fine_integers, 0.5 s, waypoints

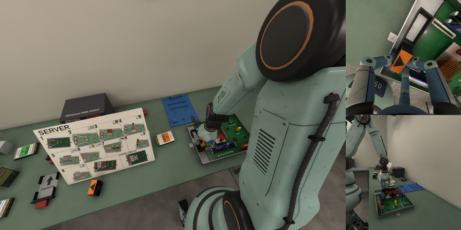R 296 -48 61, 1 4 -100, 0 -100 -4, 15, tips 0 -25 146, 5 10 141, -5 10 142. Base. Camera 43 190 695, 59 -17 -79, -27 -96 0
29624,-4764,6084,-30991,9,-128,1541,0,-2494,14558,515,984,14116,-509,982,14184,0,0,0

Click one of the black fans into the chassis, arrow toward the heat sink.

29518,-4732,4828,-30988,0,-90,1283,0,594,12864,-1494,-859,12142,1734,-966,11923,-5,1,-1
